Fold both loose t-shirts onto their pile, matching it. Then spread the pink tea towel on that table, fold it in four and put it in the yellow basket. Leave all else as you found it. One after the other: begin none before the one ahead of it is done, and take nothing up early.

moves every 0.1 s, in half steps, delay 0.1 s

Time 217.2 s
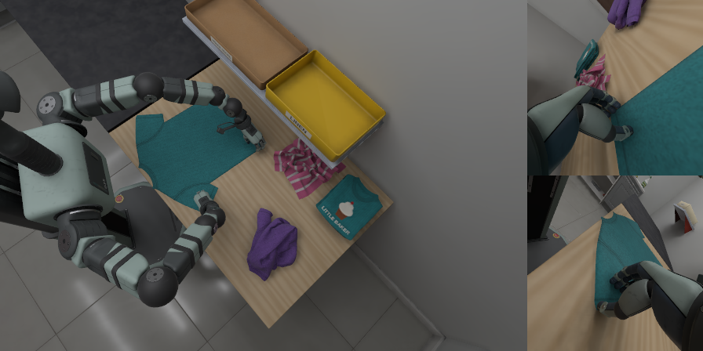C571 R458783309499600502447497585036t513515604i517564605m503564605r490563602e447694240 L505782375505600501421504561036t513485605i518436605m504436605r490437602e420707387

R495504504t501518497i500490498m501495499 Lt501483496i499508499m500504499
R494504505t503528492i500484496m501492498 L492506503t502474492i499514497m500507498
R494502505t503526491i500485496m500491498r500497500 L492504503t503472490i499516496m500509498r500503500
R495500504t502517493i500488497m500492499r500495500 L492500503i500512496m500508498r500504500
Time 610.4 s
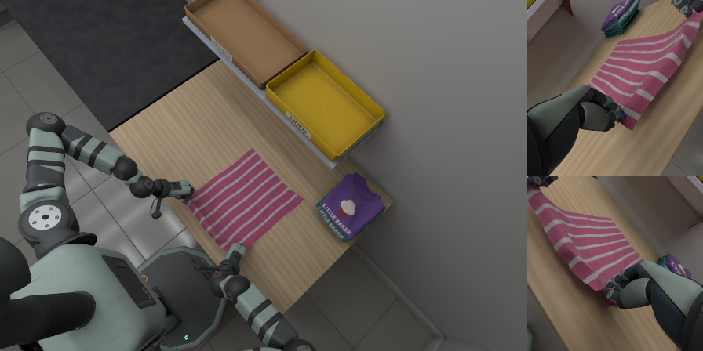C571 R488770266488599508553500585000t513538602i519548605m503547605r489543603e530695198 L445769313506599487410500456000t512452598i518463601m503454604r490459602e361693341

R499512498e495516491 L498512497
R498518497 L499518496
R498522497500500500500 L499524496
R496526495 L498528497
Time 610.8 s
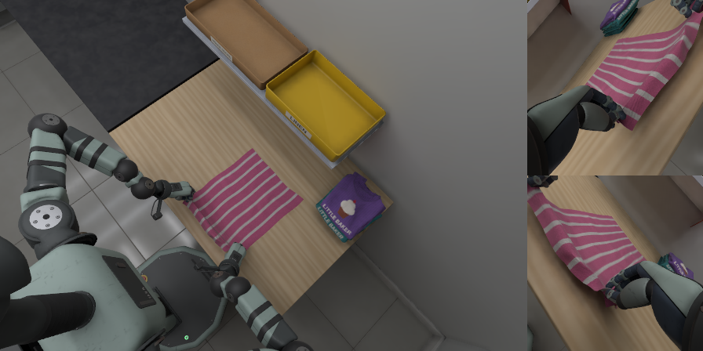C571 R488774265488599507553500585000t513538602i519548605m503547605r489543603e530699196 L445774313506599487410500456000t512452598i518463601m503454604r490459602e362696340

R493528495 L495528494
R491528495502500499500 L493530491502498499500
R488526492503500498500 L491526489502498496500
R487524490504500499500e492524486 L490522487502500496500
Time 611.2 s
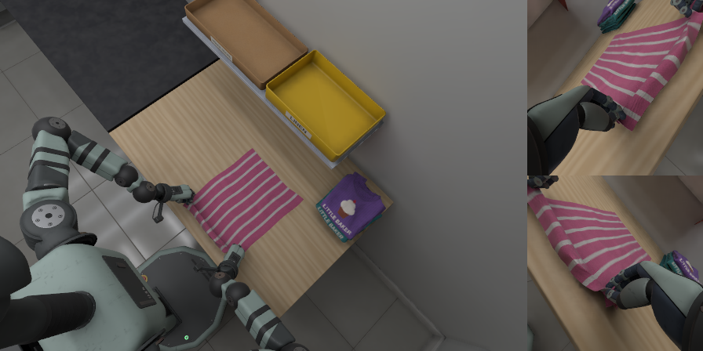C571 R486780265489599508553499585000t513538602i519548605m503547605r489543603e528703195 L444780311507599488410501456000t512452598i518463601m503454604r490459602e362699339

R488520489504500499500e493522488 L492516486502500496500t503490494r500499500
R491510489t501502499i499495498m501499499r500502500 L493508488t502498499i499501500m501504499r499497500
R494502492t500495502i499500500m500502500r500505500 L493502491t501511505i500494503m500499501r499494500
R495498494t500488502i499505500m500506500r500509500 L493498495t500522506i500486503m500494501r500492500
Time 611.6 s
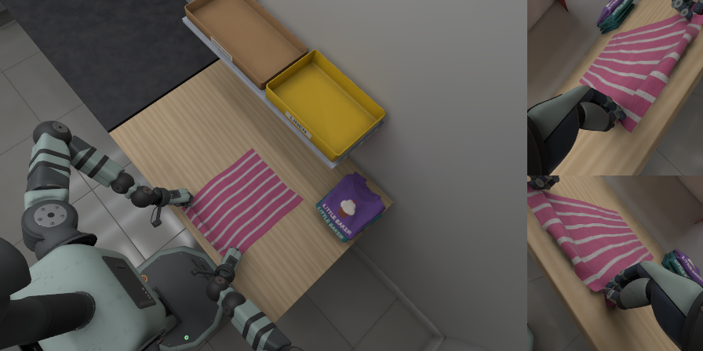C571 R485783263490599510553497585000t513537603i518548605m503547605r489546603e527706193 L442782309509599489410503456000t512452598i518463601m503454604r489456602e361702339

R495500494t500490502i500502500m500504500r500505500 L493498495t501520507i501488504m501497501r500495500
R495500494t500491501i500505500m500505500r500506500 L493498495t502528507i500485504m501492501r500494500
R495500494t500497500i500502500m500502500r500502500 L493500495t502530509i501487505m501493502r500497500
R494498492t500495500i500505500m500504500r500505500 L493500495t503538508i501484505m501488502r500495500
